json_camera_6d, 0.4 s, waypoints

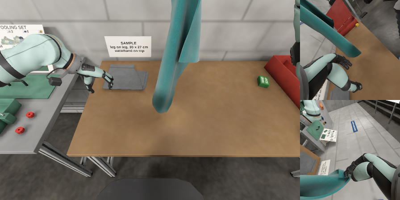R 83 -318 291, 0 7 100, -82 -57 4, 0, tips 11 39 103, 17 37 103, 3 45 106. L -188 -44 517, 0 63 78, -94 27 -22, 53, tips 13 -6 104, 18 -72 105, 3 -72 105. Base. Head 0 49. Camera 1466, 0 -63 -78
{"right": {"position": [0.083, -0.318, 0.291], "rotation": [-0.570, 0.819, -0.063, -0.822, -0.568, 0.039], "gripper": 0.000, "thumb": [0.011, 0.039, 0.103], "index": [0.017, 0.037, 0.103], "middle": [0.003, 0.045, 0.106]}, "left": {"position": [-0.188, -0.044, 0.517], "rotation": [0.352, 0.729, -0.587, -0.936, 0.272, -0.223], "gripper": 0.053, "thumb": [0.013, -0.006, 0.104], "index": [0.018, -0.072, 0.105], "middle": [0.003, -0.072, 0.105]}, "base": [0.000, 0.000, 0.000], "head": [0.001, 0.848]}

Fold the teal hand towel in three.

{"right": {"position": [0.083, -0.318, 0.291], "rotation": [-0.570, 0.819, -0.063, -0.822, -0.569, 0.038], "gripper": 0.000, "thumb": [0.019, 0.073, 0.079], "index": [0.015, 0.019, 0.091], "middle": [0.005, 0.030, 0.097]}, "left": {"position": [-0.188, -0.044, 0.517], "rotation": [0.352, 0.730, -0.587, -0.936, 0.272, -0.223], "gripper": 0.053, "thumb": [0.013, -0.006, 0.104], "index": [0.017, -0.073, 0.105], "middle": [0.003, -0.072, 0.105]}, "base": [0.000, 0.000, 0.000], "head": [0.003, 0.847]}
